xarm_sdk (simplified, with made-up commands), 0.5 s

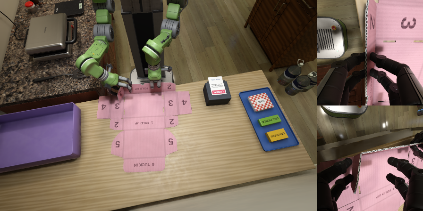R 482 -104 71, 0 45 -89, 1 89 45, 66, tips 18 -41 146, 18 41 146, -18 41 146, -18 -42 146. L 451 73 53, 11 0 -99, 99 0 11, 0, tips 18 4 144, 18 -7 146, -18 -8 145, -18 5 146. Base. Camera 987 109 897, -43 -3 -90, 3 100 -4
right.set_servo_cartesian([481.8, -104.1, 71.3, 153.5, -0.3, 179.5])
right.set_gripper_position(445)
right.move_thumb(18.4, -41.1, 146.4)
right.move_index(18.4, 40.9, 146.4)
right.move_middle(-18.4, 40.7, 146.4)
right.move_ring(-18.4, -42.4, 146.4)
left.set_servo_cartesian([451.3, 72.8, 53.4, 173.9, 0.2, 90.1])
left.set_gripper_position(0)
left.move_thumb(18.4, 4.4, 144.4)
left.move_index(18.4, -7.4, 146.5)
left.move_middle(-18.4, -7.5, 145.5)
left.move_ring(-18.4, 4.9, 145.9)
base.move(0.0, 0.0, 0.0)

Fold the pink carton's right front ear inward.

right.set_servo_cartesian([494.9, -45.0, 71.8, 153.4, 0.1, 179.4])
right.move_thumb(18.2, -40.4, 147.0)
right.move_index(18.4, 41.3, 146.4)
right.move_middle(-18.4, 40.5, 146.4)
right.move_ring(-18.4, -41.5, 146.5)
left.set_servo_cartesian([450.7, 72.8, 50.8, 174.3, 0.2, 89.7])
left.set_gripper_position(4)
left.move_thumb(18.4, -22.6, 126.3)
left.move_index(18.4, 38.7, 107.9)
left.move_middle(-18.4, 35.1, 110.2)
left.move_ring(-18.4, -38.7, 110.0)
base.move(0.1, 0.1, 0.0)
